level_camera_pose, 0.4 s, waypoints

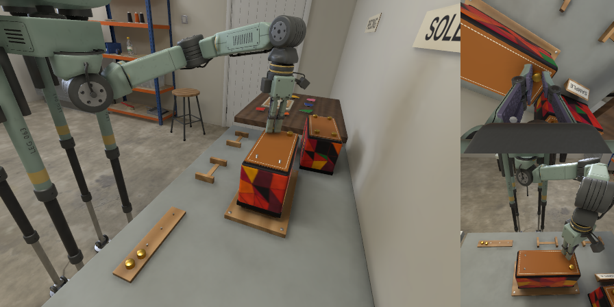R 141 241 610, 0 100 0, -14 0 99, 16. Base. Camera 1209, 3 49 87, 100 -6 0
R535560403500600500486500599016 B500500500

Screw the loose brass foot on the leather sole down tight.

R535560402501600500574499567012
